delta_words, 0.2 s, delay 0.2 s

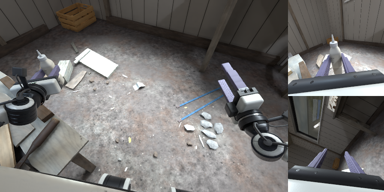R 292 352 370, -6 0 100, 27 96 2, 75. L -387 385 437, -24 27 93, 97 -1 25, 42. Base. Head 10 52. Camera 978, 0 79 61, 100 0 0

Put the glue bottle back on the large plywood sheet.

R right 1 up 1 near 1 tipaway 0 L right 1 up 1 tipaway 0 close 10 B419504453
